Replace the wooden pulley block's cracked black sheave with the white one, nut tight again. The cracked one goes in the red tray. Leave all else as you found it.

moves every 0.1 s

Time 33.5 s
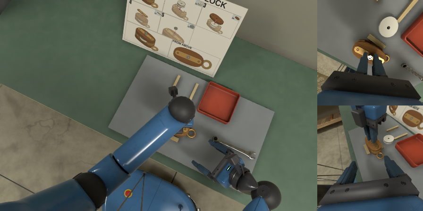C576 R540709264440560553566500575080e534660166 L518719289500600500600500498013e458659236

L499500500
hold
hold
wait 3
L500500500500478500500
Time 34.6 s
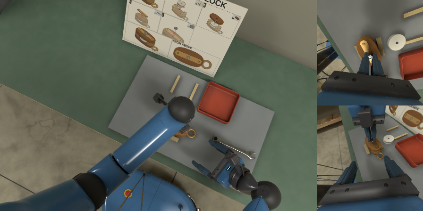C576 R540709264440560553566500575080e534660166 L518719289500600500576500565012e458659236

L499500500500448500500
L499500500500448500500
L500500499500447500500
L500500499500447501500
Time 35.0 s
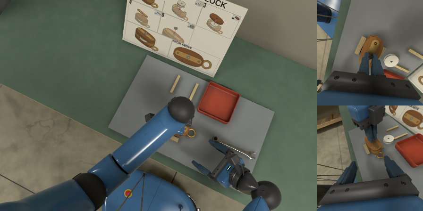C576 R540709264440560553566500575080e534660166 L518719289500600500504500600012e458659236

L499500499500447500500
L499500499500447500500
L500500499499448500500
L500500499499448500500
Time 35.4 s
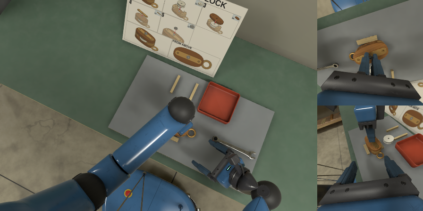C576 R540709264440560553566500575080e534660166 L518719289500600500431500572012e458659236

L499500499500447500500
L499500499500447500500
L499500499499448500500
L500500499499448500500
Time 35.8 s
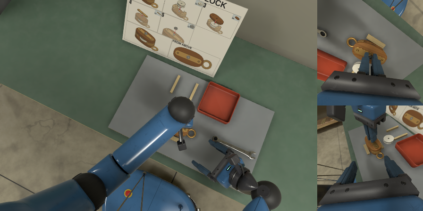C576 R540709264440560553566500575080e534660166 L518719289500600500400500499012e458659236

L500500499500447500500
L500500499500447500500
L500500499500448500500
L500500499500448500500
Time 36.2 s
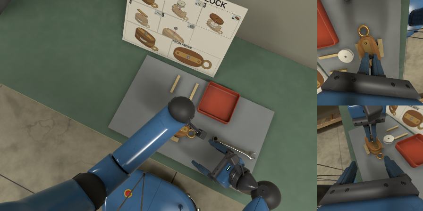C576 R539709264440560553566500575080e534660166 L518719289500600500432500426012e458659236

L500499499500451500500
L500495500500470500500
L500491500500490500500
L500493500
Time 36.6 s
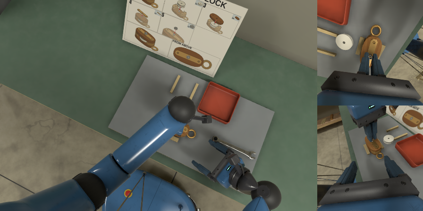C576 R540709264440560553566500575080e534660166 L518717289500600500473500404012e458659236

hold
hold
hold
L492496503500501500500
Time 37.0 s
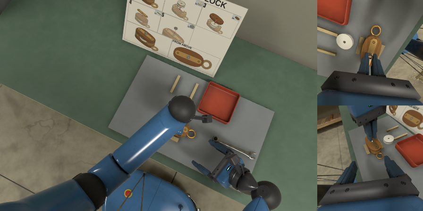C576 R540709264440560553566500575080e534660166 L518716289500600500473500404012e458659236

L482492506500503500500
L468494510500504500500
L458499513500505500500
L455503515500506500500
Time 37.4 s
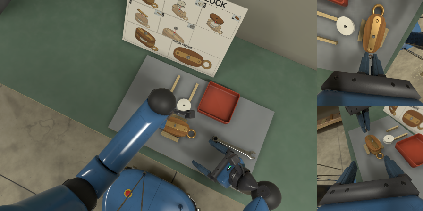C576 R540709264440560553566500575080e534660166 L502715294501600500466500406012e452660233

L458507514500506501500
L471518509500504501500
L486528505
L495530502
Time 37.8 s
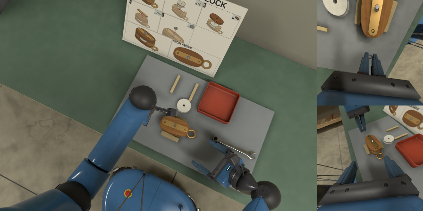C576 R539709264440560553566500575080e534660166 L492722298500600499462499408012e449660231

L499527500501501500500
L500520499
L500513499500500500514
L500506500
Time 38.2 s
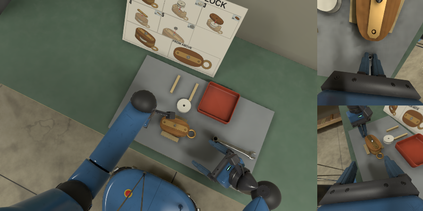C576 R540709264440560553566500575080e534660166 L491732298500600500461500408012e449660231

hold
hold
hold
hold
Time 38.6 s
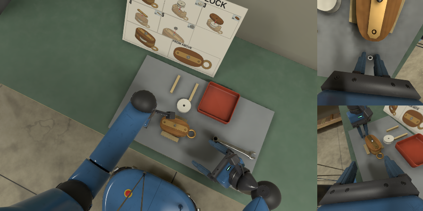C576 R540709264440560553566500575080e534660166 L492732298500600500461500408026e449660231

hold
hold
hold
R492501509500496500500 L500486500
R483503519499492499500 L500472500499500499500
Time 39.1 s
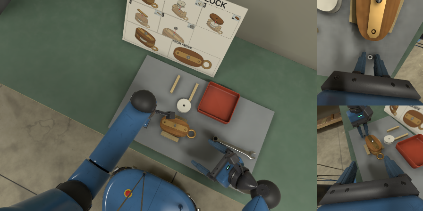C576 R538709266438560551564500577080e536660167 L491729298500600500461500408026e449660231

R476504529499489499500 L502466500497501493500
R471505535500486499500 L505466501493501486540
R468505537500485500500 L506476501490501481540
R469504536500485501500 L507487501489501478540
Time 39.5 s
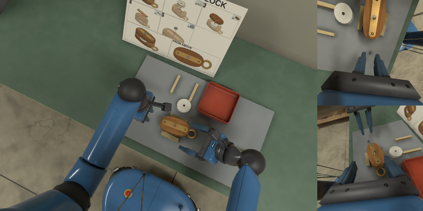C576 R526712280430561537547500588080e543660183 L493716298519598491460499408026e448660231

R476503528500488501500 L507492501489501477540
R484502519500492500500 L507492501489502476540
R492500509 L507492500489502476527
L507491500490501476500
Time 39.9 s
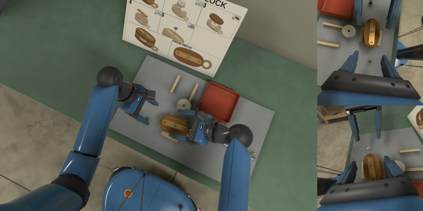C576 R518713289425561528535500594080e545658197 L496713298548585476458499409066e447660236

L506491500491501479500
L504493501492501483500
L502496501495500490500
hold
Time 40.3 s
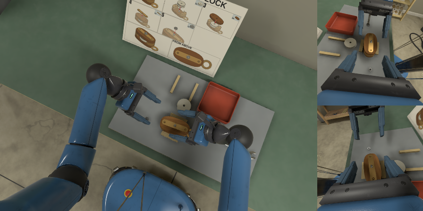C576 R518712289426561528535500594080e545658197 L498710299569563466456500410074e446659241

hold
hold
hold
hold
